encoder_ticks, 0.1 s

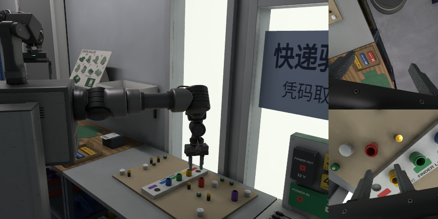R joints 46 93 -75 85 -61 5 83, 279 -711 99, 0 0 -100, 0 100 0, 44. L joints 159 -5 -137 93 -28 66 -164, 456 28 540, 0 0 -100, 0 100 0, 110. Torso joints 808. Base. Camera -973 -304 737, 95 -19 -25, -19 -98 0
2570,3108,1196,3012,1352,2102,2994,44,3855,1994,489,3103,1731,2800,185,110,808,0,0,2048

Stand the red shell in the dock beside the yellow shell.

2537,3134,1157,3008,1420,2130,2978,44,3855,1995,488,3102,1732,2799,185,110,808,0,0,2048
